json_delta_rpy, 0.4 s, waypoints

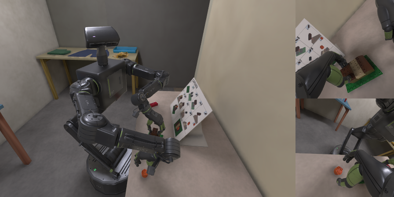R 454 -329 55, -1 -1 -100, -97 24 0, 62, tips 15 8 124, 23 86 125, 6 86 125, -10 40 66, -21 39 60. L 425 -117 83, 0 0 -100, -99 -12 0, 32, tips 15 -21 124, 23 -68 125, 6 -68 125, -10 -43 56, -22 -42 51. Base. Camera 607 -697 680, -32 79 -52, 92 39 2

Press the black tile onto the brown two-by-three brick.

{"right": {"position": {"x": 0.0, "y": -0.1, "z": 0.0}, "thumb": {"thumb_x": 0.1, "thumb_y": -0.3, "thumb_z": 0.0}, "index": {"index_x": 0.0, "index_y": 0.3, "index_z": 0.0}, "middle": {"middle_x": 0.0, "middle_y": -0.2, "middle_z": 0.0}, "ring": {"ring_x": -0.1, "ring_y": 0.3, "ring_z": -0.3}, "little": {"little_x": -0.1, "little_y": 0.0, "little_z": 0.0}}, "left": {"position": {"x": -0.9, "y": 0.1, "z": 19.5}, "rotation": {"roll": 0.0, "pitch": -0.1, "yaw": 0.0}, "grip": 0.57, "thumb": {"thumb_x": 0.0, "thumb_y": 9.8, "thumb_z": 0.1}, "index": {"index_x": 0.0, "index_y": -13.0, "index_z": 0.0}, "middle": {"middle_x": 0.0, "middle_y": -14.0, "middle_z": 0.0}, "ring": {"ring_x": 0.1, "ring_y": 2.5, "ring_z": 7.7}, "little": {"little_x": 1.0, "little_y": 2.0, "little_z": 5.0}}, "base": {"forward": 0.2, "left": 0.0, "turn_left": 0.0}}
